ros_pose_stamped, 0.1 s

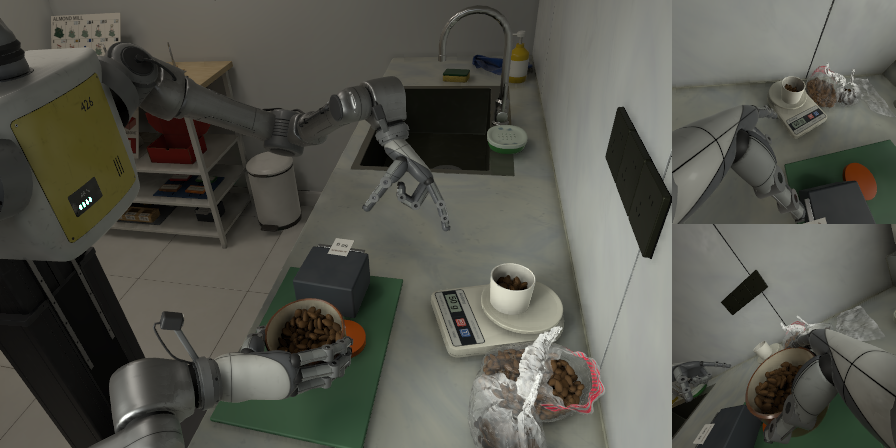R 518 -175 140, 24 91 -35, 97 -26 0, 104, tips 9 -8 132, 25 121 129, 7 119 133, -11 118 130. L 636 129 149, -33 -56 -76, -93 7 36, 85, tips 9 10 133, 28 -143 117, 5 -40 74, -10 -38 68. Base. Camera 703 -651 686, -20 80 -57, 98 17 -10
right_pose: {position: {x: 0.5179, y: -0.1751, z: 0.1402}, orientation: {x: -0.650, y: -0.500, z: -0.453, w: 0.350}}
right_gripper: {position: 0.1037}
right_thumb: {thumb_x: 0.0091, thumb_y: -0.0082, thumb_z: 0.1322}
right_index: {index_x: 0.0253, index_y: 0.1206, index_z: 0.1290}
right_middle: {middle_x: 0.0069, middle_y: 0.1185, middle_z: 0.1335}
right_ring: {ring_x: -0.0107, ring_y: 0.1180, ring_z: 0.1302}
left_pose: {position: {x: 0.6364, y: 0.1287, z: 0.1490}, orientation: {x: 0.679, y: -0.648, z: 0.078, w: 0.336}}
left_gripper: {position: 0.0851}
left_thumb: {thumb_x: 0.0087, thumb_y: 0.0102, thumb_z: 0.1330}
left_index: {index_x: 0.0276, index_y: -0.1425, index_z: 0.1169}
left_middle: {middle_x: 0.0052, middle_y: -0.0398, middle_z: 0.0743}
left_ring: {ring_x: -0.0103, ring_y: -0.0376, ring_z: 0.0683}
base: {forward: 0.0000, left: 0.0000, turn_left: 0.000}

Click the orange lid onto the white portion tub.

right_pose: {position: {x: 0.5079, y: -0.1781, z: 0.1110}, orientation: {x: -0.664, y: -0.514, z: -0.427, w: 0.336}}
right_gripper: {position: 0.0966}
right_thumb: {thumb_x: 0.0031, thumb_y: 0.0189, thumb_z: 0.1322}
right_index: {index_x: 0.0246, index_y: 0.0947, index_z: 0.1359}
right_middle: {middle_x: 0.0064, middle_y: 0.0996, middle_z: 0.1354}
right_ring: {ring_x: -0.0097, ring_y: 0.1066, ring_z: 0.1332}
left_pose: {position: {x: 0.6366, y: 0.1287, z: 0.1488}, orientation: {x: 0.679, y: -0.648, z: 0.078, w: 0.336}}
left_gripper: {position: 0.0853}
left_thumb: {thumb_x: 0.0088, thumb_y: 0.0099, thumb_z: 0.1331}
left_index: {index_x: 0.0268, index_y: -0.1431, index_z: 0.1173}
left_middle: {middle_x: 0.0052, middle_y: -0.0394, middle_z: 0.0748}
left_ring: {ring_x: -0.0103, ring_y: -0.0376, ring_z: 0.0682}
